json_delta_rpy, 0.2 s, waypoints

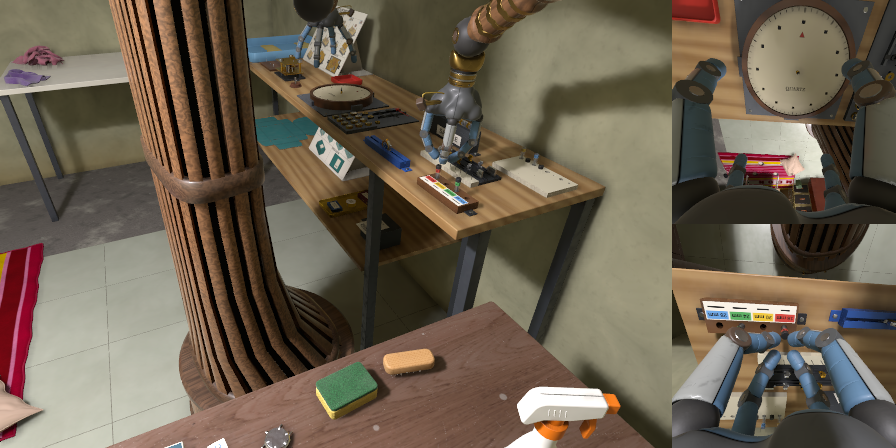R 415 -293 986, -4 6 -100, 77 64 1, 22, tips 0 -20 178, 20 0 178, 0 21 179, -21 0 179. L 550 461 1071, 0 0 -100, 64 -77 0, 195, tips 0 110 179, 110 0 179, 0 -110 179, -110 0 179. Base. Camera -394 -981 1447, 47 69 -55, 82 -57 0

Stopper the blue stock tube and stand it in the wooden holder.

{"right": {"position": {"x": 31.6, "y": -13.2, "z": 0.1}, "rotation": {"roll": -0.5, "pitch": -0.4, "yaw": -0.5}, "thumb": {"thumb_x": 0.0, "thumb_y": -0.1, "thumb_z": 0.0}, "index": {"index_x": 0.1, "index_y": 0.1, "index_z": 0.0}, "middle": {"middle_x": 0.0, "middle_y": 0.2, "middle_z": 0.0}, "ring": {"ring_x": -0.6, "ring_y": 0.0, "ring_z": 0.1}}, "left": {"position": {"x": 0.2, "y": -0.1, "z": -0.1}}, "base": {"forward": -0.1, "left": 0.0, "turn_left": 0.0}}
